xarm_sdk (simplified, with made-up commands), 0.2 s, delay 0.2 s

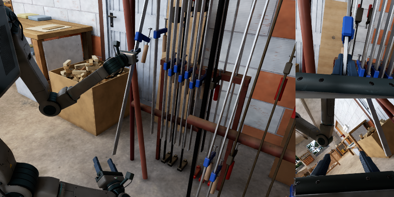R 428 24 721, -31 92 22, 72 39 -57, 70. L 629 434 1093, 67 73 16, 73 -68 6, 8. Camera 471 -714 1406, 17 87 -46, 98 -17 3
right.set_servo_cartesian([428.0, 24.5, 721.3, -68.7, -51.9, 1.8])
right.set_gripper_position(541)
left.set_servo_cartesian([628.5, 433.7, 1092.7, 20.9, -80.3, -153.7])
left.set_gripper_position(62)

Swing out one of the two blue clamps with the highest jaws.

right.set_servo_cartesian([431.8, 24.2, 722.5, -69.4, -52.2, 2.8])
left.set_servo_cartesian([607.4, 372.7, 1139.5, 89.1, -83.7, -219.5])
left.set_gripper_position(0)
